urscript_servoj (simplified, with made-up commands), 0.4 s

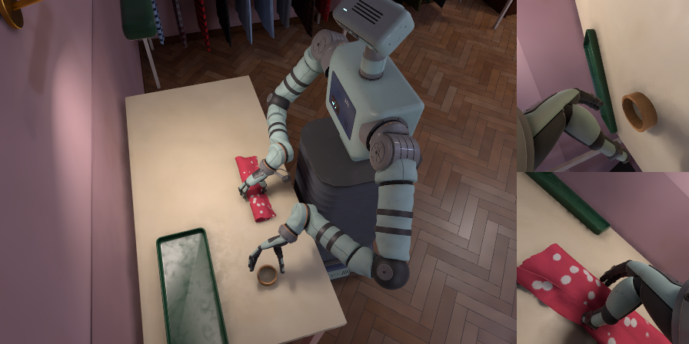R joints 34 16 -65 107 27 -102 110, 380 35 15, 6 14 -99, 100 2 7, 60, tips 13 3 104, 18 75 106, 3 75 105. L joints 21 63 -54 126 18 -102 66, 410 345 69, 27 74 -62, -94 34 0, 81, tips 12 8 104, 18 -86 105, 4 -87 106. Torso joints 287. Base. Camera 528 728 1133, -14 -57 -81, -97 23 0
right: servoj([0.5888, 0.2833, -1.1328, 1.8655, 0.4632, -1.7778, 1.9233])
right: rq_move(66)
right: set_thumb([0.013, 0.003, 0.104])
right: set_index([0.018, 0.075, 0.106])
right: set_middle([0.003, 0.075, 0.105])
left: servoj([0.3702, 1.1020, -0.9474, 2.2056, 0.3101, -1.7761, 1.1540])
left: rq_move(0)
left: set_thumb([0.012, 0.008, 0.104])
left: set_index([0.018, -0.086, 0.105])
left: set_middle([0.004, -0.087, 0.106])
set_torso([0.287])
set_base([0.000, 0.000, 0.0000])

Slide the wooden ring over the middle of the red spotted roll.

right: servoj([0.5889, 0.2838, -1.1343, 1.8652, 0.4603, -1.7765, 1.9236])
right: rq_move(138)
right: set_thumb([0.013, 0.016, 0.104])
right: set_index([0.018, 0.064, 0.105])
right: set_middle([0.003, 0.064, 0.105])
left: servoj([0.3577, 1.0540, -0.9902, 2.1255, 0.2261, -1.7253, 1.1663])
left: rq_move(1)
set_base([0.000, 0.000, -0.0001])
